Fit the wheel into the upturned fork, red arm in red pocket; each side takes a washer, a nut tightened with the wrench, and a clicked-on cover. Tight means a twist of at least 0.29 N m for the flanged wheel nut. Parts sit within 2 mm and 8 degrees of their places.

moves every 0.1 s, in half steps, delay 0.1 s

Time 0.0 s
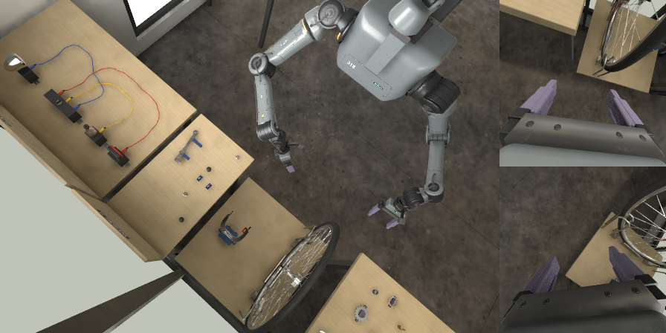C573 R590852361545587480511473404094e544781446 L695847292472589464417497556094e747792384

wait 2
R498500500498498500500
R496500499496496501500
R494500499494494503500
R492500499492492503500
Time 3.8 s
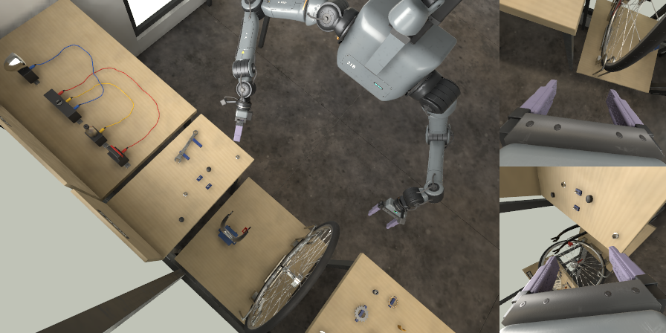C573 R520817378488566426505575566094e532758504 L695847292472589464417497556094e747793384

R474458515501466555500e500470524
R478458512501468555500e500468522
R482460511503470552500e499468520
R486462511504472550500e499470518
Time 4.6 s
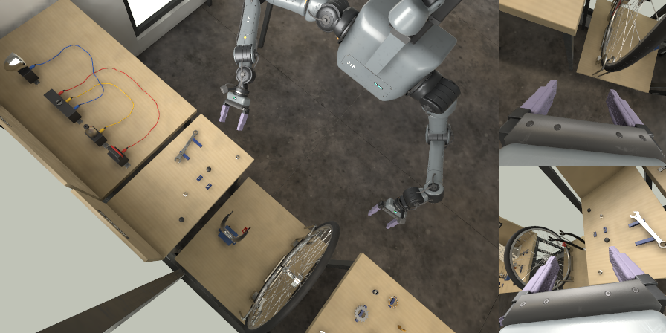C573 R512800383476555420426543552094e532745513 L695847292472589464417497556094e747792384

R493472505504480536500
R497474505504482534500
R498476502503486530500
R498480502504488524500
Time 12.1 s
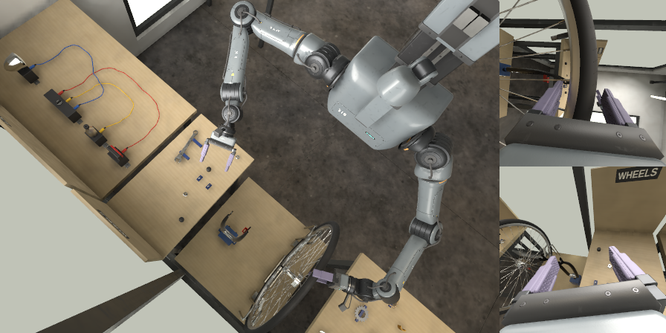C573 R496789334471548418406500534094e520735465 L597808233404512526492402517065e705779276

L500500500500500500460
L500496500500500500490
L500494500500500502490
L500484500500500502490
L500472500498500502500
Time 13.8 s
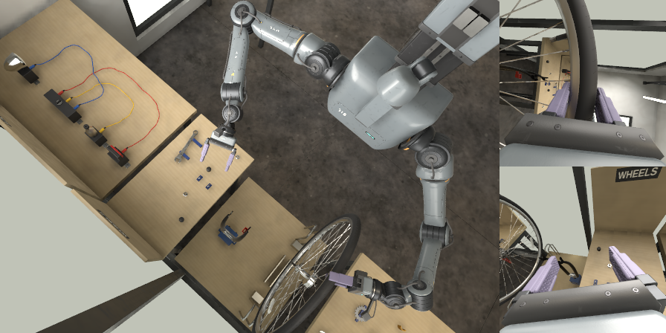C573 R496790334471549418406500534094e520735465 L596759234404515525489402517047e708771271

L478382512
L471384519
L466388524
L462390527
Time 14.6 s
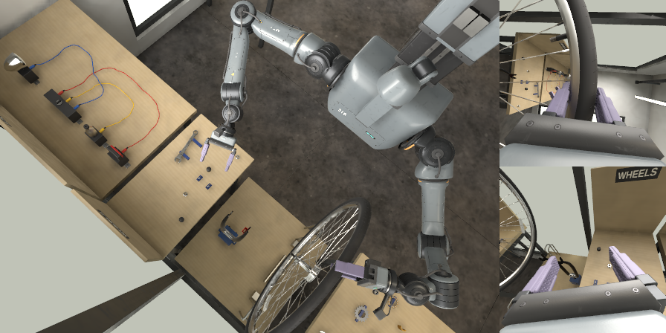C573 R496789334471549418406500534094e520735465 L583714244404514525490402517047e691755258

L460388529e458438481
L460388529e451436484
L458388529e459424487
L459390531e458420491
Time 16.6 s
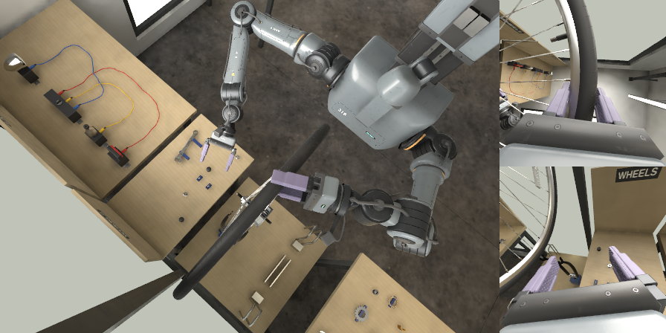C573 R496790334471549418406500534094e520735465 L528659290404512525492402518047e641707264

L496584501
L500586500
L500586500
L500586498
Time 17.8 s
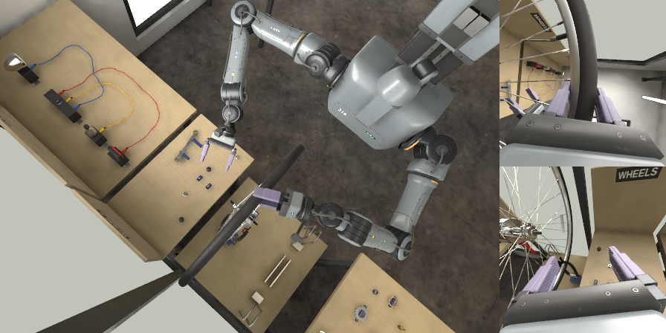C573 R497790334471549418406500534094e520735465 L527713292404512525492402518047e652749261

L500508500
hold
hold
hold
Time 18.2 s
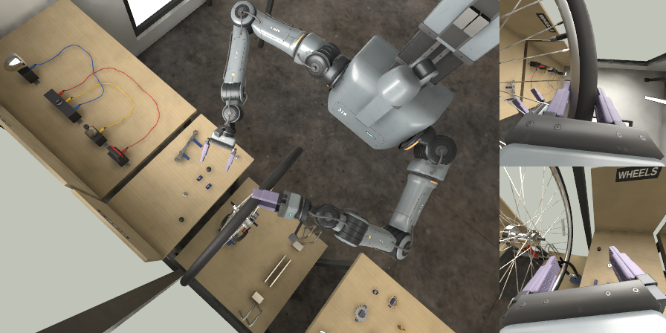C573 R497790334471549418406500534094e520735465 L527718292404514525491402518047e653751262

L498488498497500509500
L500488498497500509500
hold
hold
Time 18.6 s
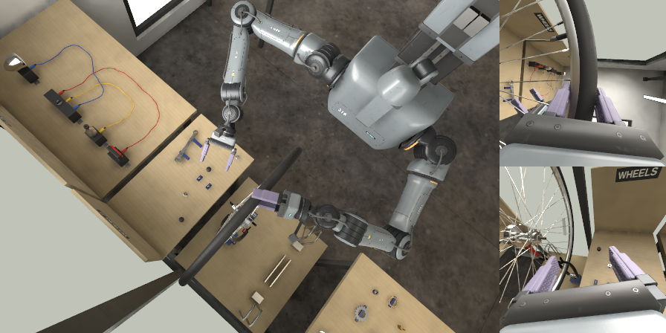C573 R497790334471549418406500534094e520735465 L527718292404512526493402519047e653753262

hold
hold
L496486499499500508500
L495482497
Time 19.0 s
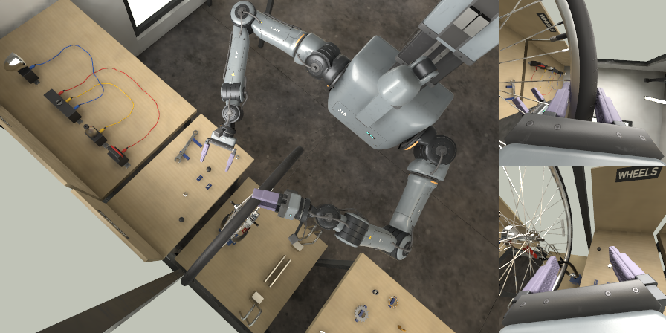C573 R497790334471549418406500534094e520735465 L527718292404514526490402518047e653751262

L497484496497500509500
hold
L500490498
hold
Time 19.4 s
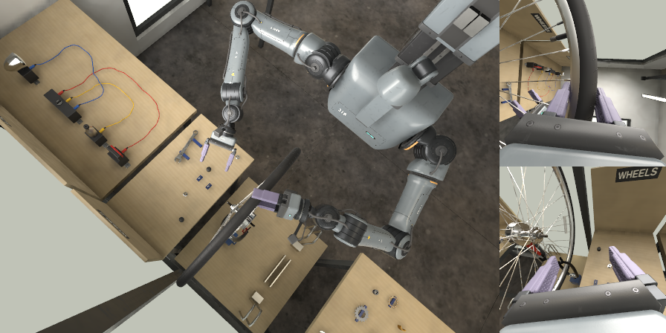C573 R496790334471549418406500534094e520735465 L526717291404510526494402519047e653753262

L498488498499500504506
L500502498495500509500
L502518498494498511500
L502536498
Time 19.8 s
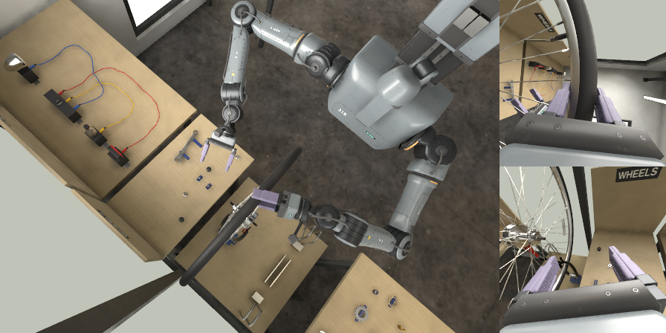C573 R497790334471549418406500534094e520735465 L527718292404512525493402518047e653753262

L502544498
L500548498
L499548496
L498544498499500504500
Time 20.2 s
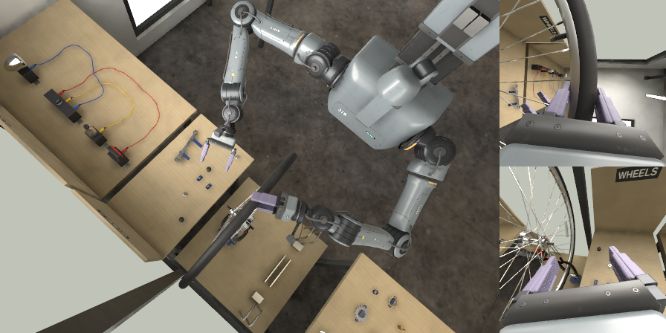C573 R497790334471549418406500534094e520735465 L527730291404510524495402520047e658761264

L498538498
L500528498
L499518496
L499510496
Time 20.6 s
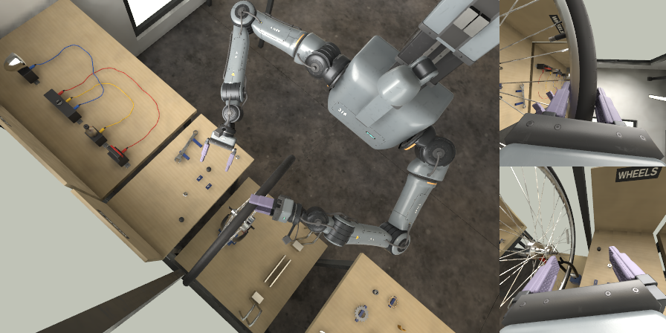C573 R497790334471549418406500534094e520735465 L527741292404511525494402520047e661767266

L499508496
L499508496
L499506496
L500496498
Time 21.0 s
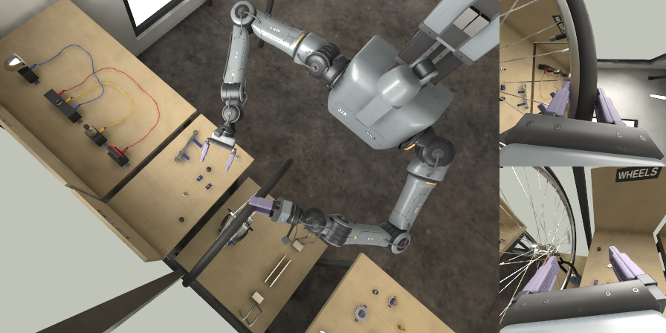C573 R497790334471549418406500534094e520735465 L527746291404510525495402520047e663769267

hold
hold
hold
hold
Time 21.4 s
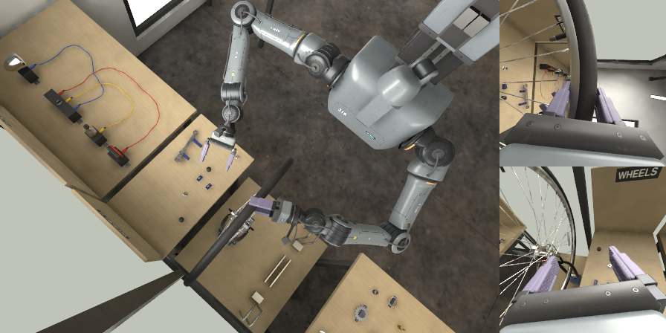C573 R497790334471549418406500534094e520735465 L528747291404511525494402520047e663769267

hold
hold
L497492496
L497496496499502504500
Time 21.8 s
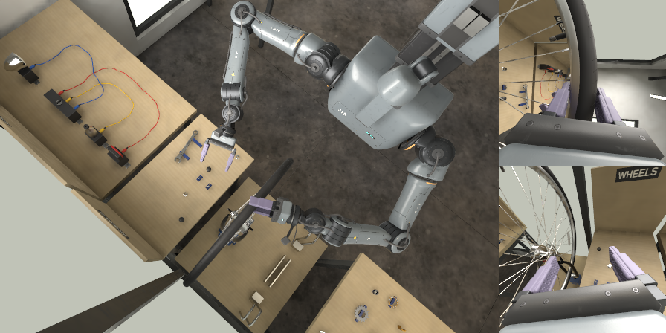C573 R497790334471549418406500534094e520735465 L528747291404510524495402520047e663769267

L497498494497502505500
L499498494
L499498492496500503500
L499498494
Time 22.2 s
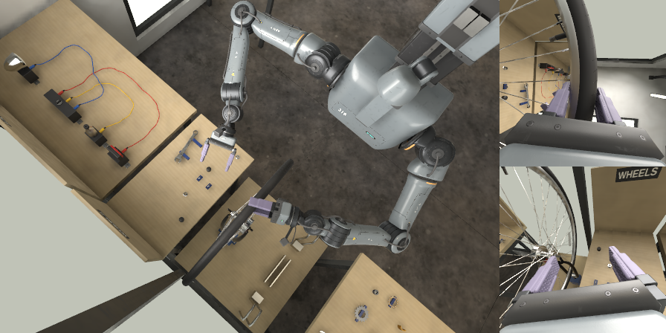C573 R497790334471549418406500534094e520735465 L527749291404510526495402520047e664770268

L497498494499502504500
L497500496
L497500496
L499500496
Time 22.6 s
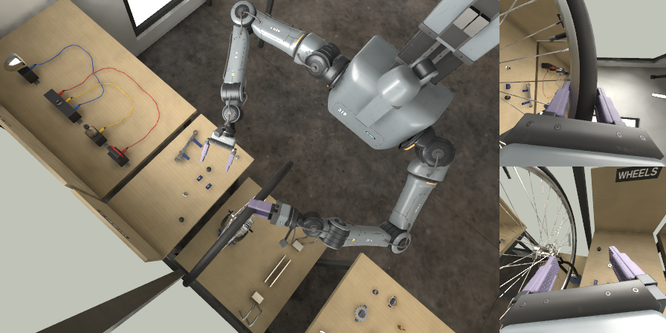C573 R497790334471549418406500534094e520735465 L527751290404511527495402520047e664770268

L499500496
L498500498
L498498498
L498500498
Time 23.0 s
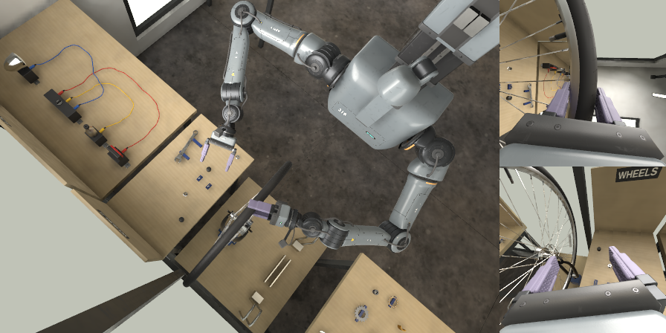C573 R497790334471549418406500534094e520735465 L527754290404511527495402520047e665771268

L498500498
L497500496
L497500496
L499500496
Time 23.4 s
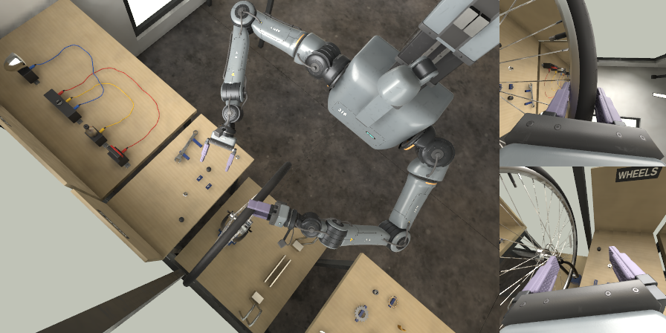C573 R497790334471549418406500534094e520735465 L527756290404511527495402520047e665772269

L500500498
L498502498
L498502498497500505500
L497500496
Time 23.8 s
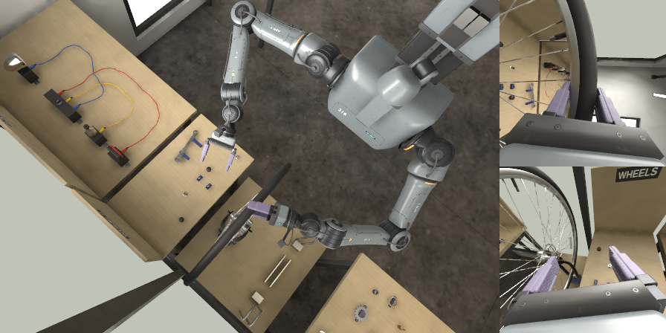C573 R497790334471549418406500534094e520735465 L527758290404511527495402520047e666773269

L497498496
L497500496
L498500498
hold
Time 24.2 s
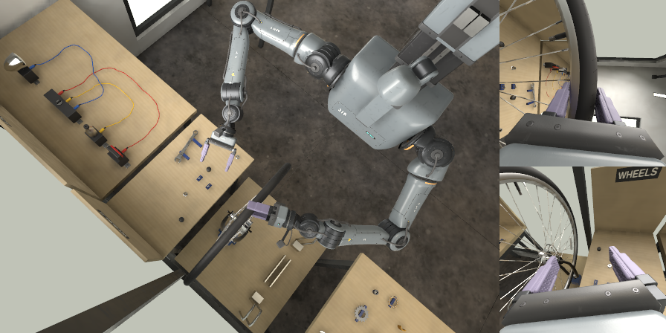C573 R496790334471549418406500534094e520735465 L527760290404510527495402520047e666774270

hold
hold
L500492498
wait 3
L500492498
hold
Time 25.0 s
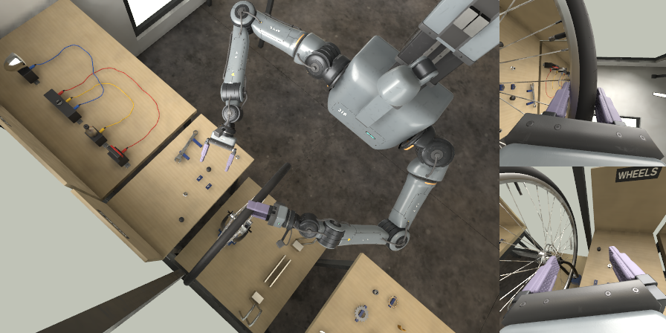C573 R496790334471549418406500534094e520735465 L527760290404510528496402520047e666774270

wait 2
L498498498500500500528
hold
L500498498
hold
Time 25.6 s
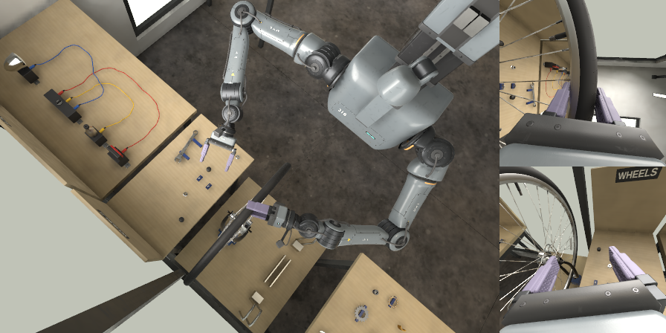C573 R496789334471548418406500534094e520735465 L527760290405511528495402519047e666774270

hold
hold
L506506499
L525504492
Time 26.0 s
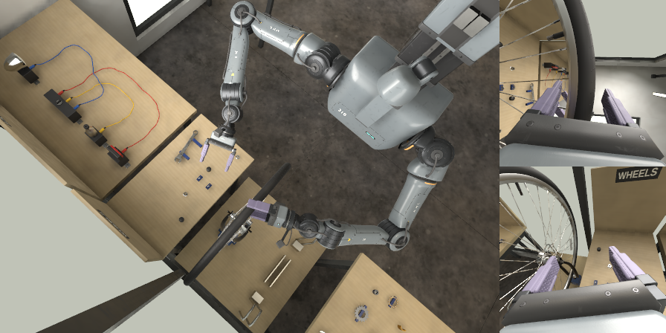C573 R496790334471548418406500534094e520735465 L527760290404510528496402520075e666774270

L548504486
L570500480
L581492474495500497500
L582484460479500494500
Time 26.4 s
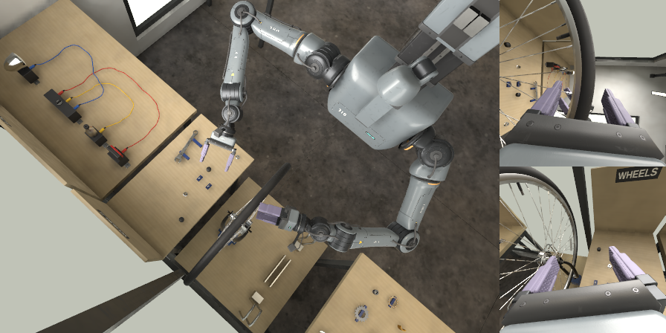C573 R496789334471548418406500534094e520735465 L539760286404510527495402521075e676774268

L580480444463502488500
L572476435451502484500
L563474430444502483500
L561476431444502481500
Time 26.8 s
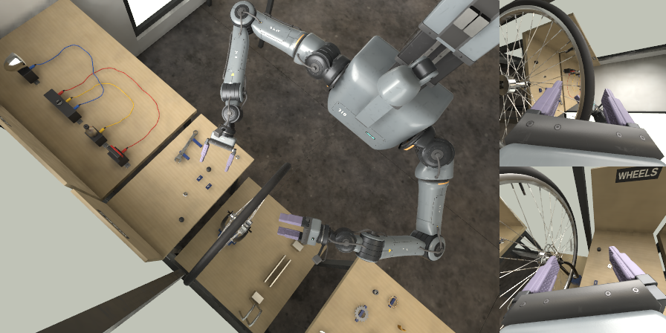C573 R496789334471548418406500534094e520735465 L556755274406527522487414549075e691762261

L561476431444502481500
L559474431444502481500
L559472429444502481500
L561472429444502481500
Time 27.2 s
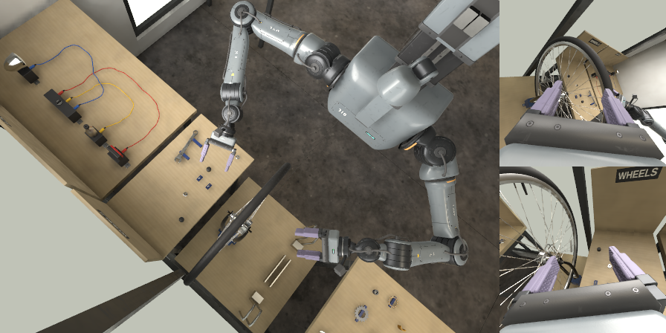C573 R496789334471548418406500534094e520735465 L569749258411546507478445580075e699746256

L561474431446502483500
L556474436451502484500
L549476441455502485500
L539480453463502488500
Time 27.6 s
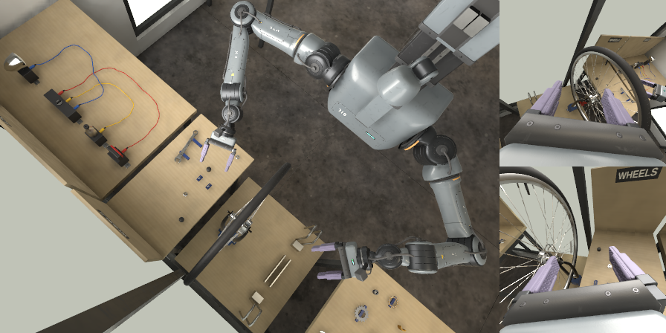C573 R496789334471548418406500534094e520735465 L582743243418556488475483595075e705736256

L527488469474500492500
L512494486487500496500
L503498495
hold
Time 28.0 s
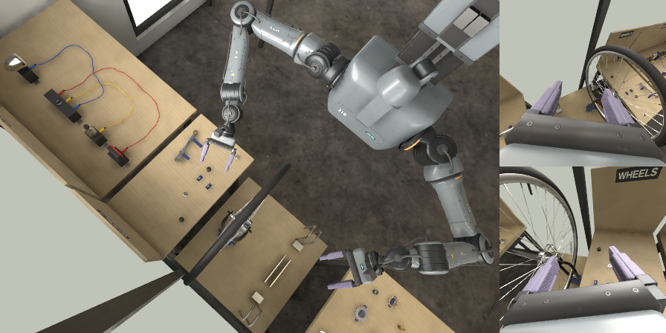C573 R496789334471548418406500534094e520735465 L587741238420557480476500597075e708732256

hold
hold
hold
L500502500
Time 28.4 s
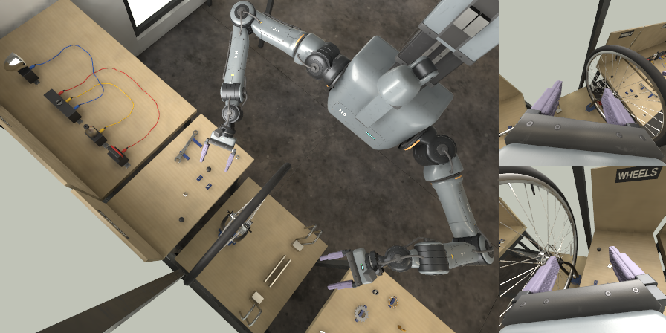C573 R496789334471548418406500534094e520735465 L587741238420557480475500597075e708732256

L500506502
hold
hold
hold
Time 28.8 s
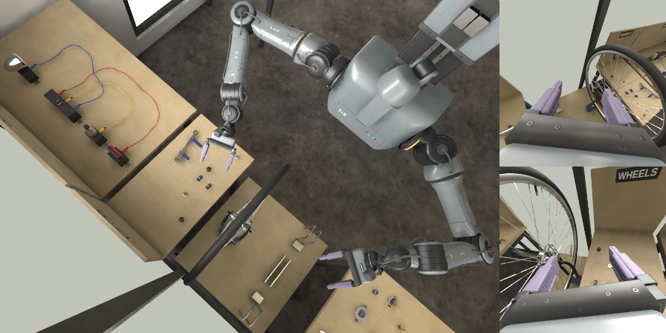C573 R496789334471548418406500534094e520735465 L587742238420557480475500597075e709733256

hold
B500498500
B501493500
B503486500
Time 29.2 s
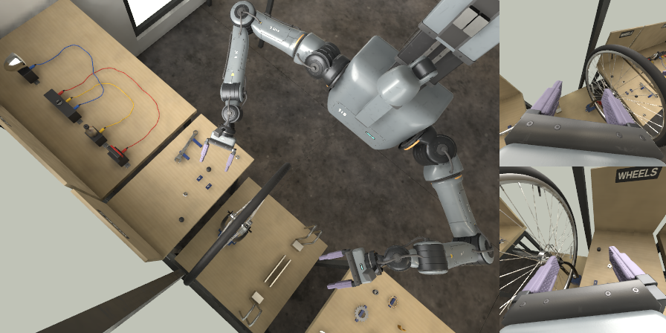C573 R496789334471548418406500534094e519735465 L587742238420557480475500597075e709733256

B505479500
B506473500
B506467500
B507461500
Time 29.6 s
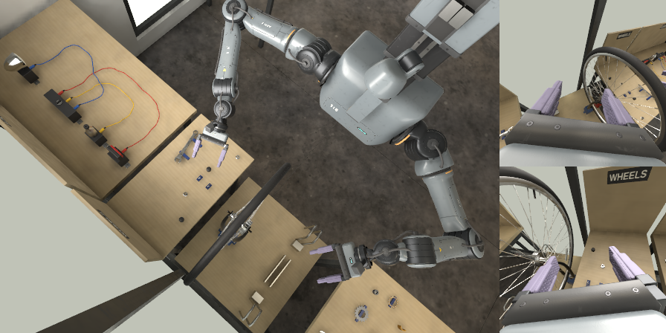C573 R487789339471548418406500534094e512735469 L578742243420557480475500597075e701733261

B509456500
B510451500
B511447500
B512442500
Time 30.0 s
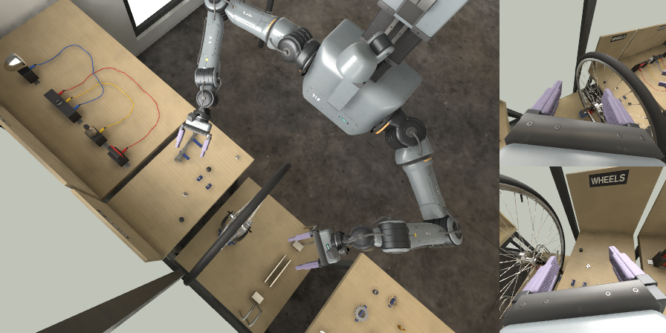C573 R469789349471548418406500534094e495735479 L560742253420557480475500597075e684733270

B512439500
B513436500
B513433500
B514431500
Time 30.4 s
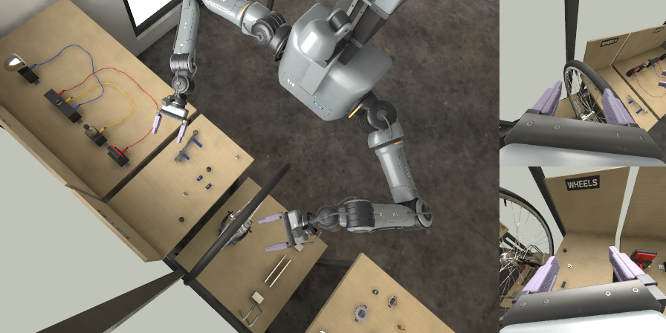C573 R445790363471548418406500534094e471735492 L535742267420557480475500597075e660733283

B514431500
B514430499
B514430499
B514431500
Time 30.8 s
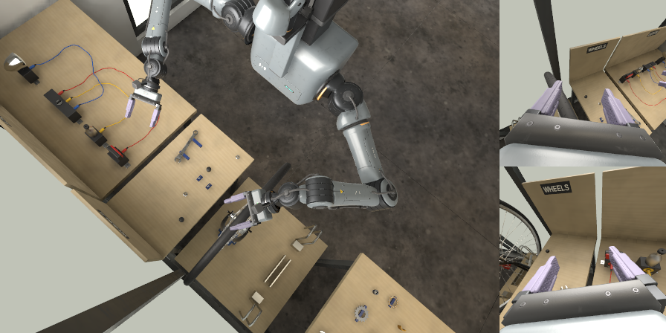C573 R417789379471548418406500534094e444735508 L507742282420557480476500597075e633733299

B514432500
B513434500
B513436500
B512439500
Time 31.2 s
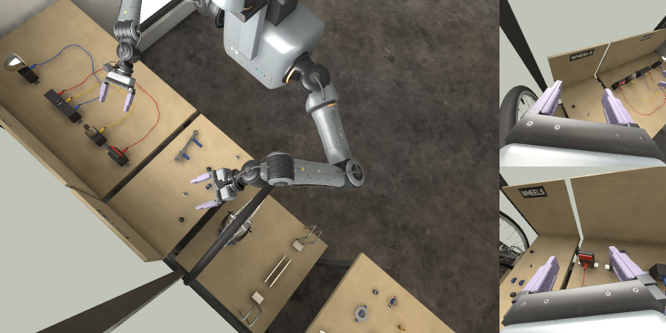C573 R390789394471548418406500534094e417735523 L481742298420557480476500597075e606733314

B512442500
B511447500
B510452500
B508456500
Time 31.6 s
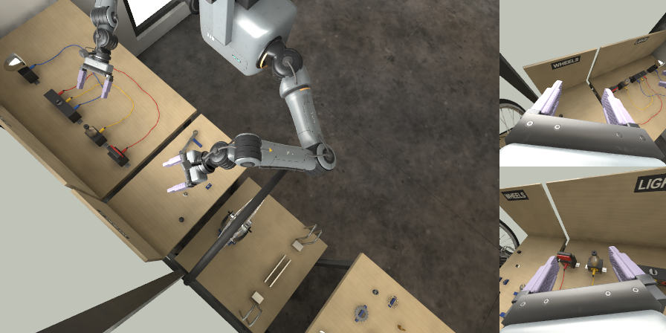C573 R368789406471548418406500534094e394735536 L459742310420557480476500597075e583733327

B507462500
B507468500
B506474500
B504480500
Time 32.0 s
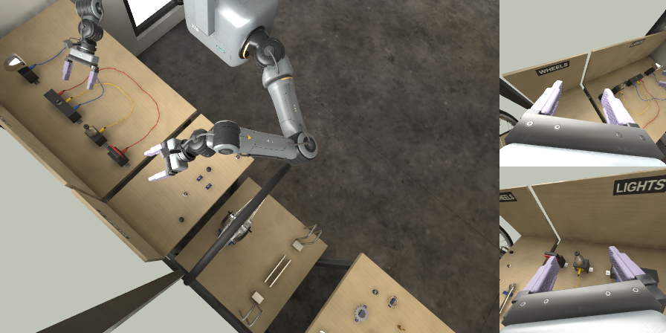C573 R354789414471548418406500534094e379735544 L444742318420557480476500597075e568733335

B502486500
B501492500
hold
hold
